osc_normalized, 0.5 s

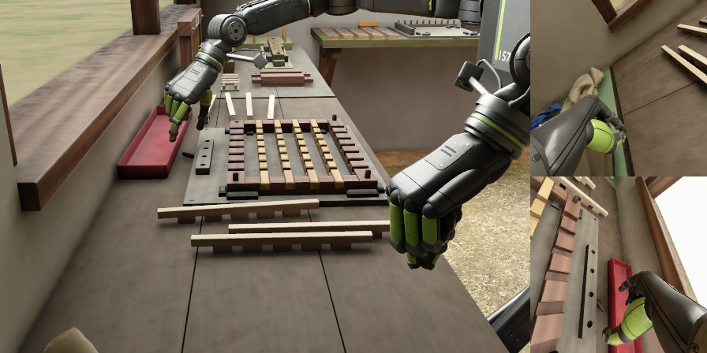R 634 -308 46, 19 -19 -96, 69 73 -1, 50, tips 15 2 124, 15 91 125, 6 43 75, -10 41 66, -21 39 59. L 444 357 85, -1 -1 -100, -100 -1 1, 0, tips 14 -38 123, 19 -49 125, 6 -44 68, -10 -41 60, -21 -40 55. Base. Camera 706 836 378, -19 -91 -36, -98 20 -1

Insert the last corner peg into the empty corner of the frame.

[0.013, 0.010, -0.029, -0.046, -0.070, 0.263, 0.61, 0.011, 0.135, -0.103, 0.009, -0.137, -0.109, 0.000, 0.000, 0.000, 0.000, 0.000, 0.000, 0.000, 0.000, 0.000, 0.000, 0.000, 0.000, 0.000, 0.000, 0.000, 1.00, 0.000, 0.000, 0.000, 0.000, 0.000, 0.000, 0.000, 0.000, 0.000, 0.000, 0.000, 0.000, 0.000, 0.000, 0.000, 0.000, 0.000, 0.000]
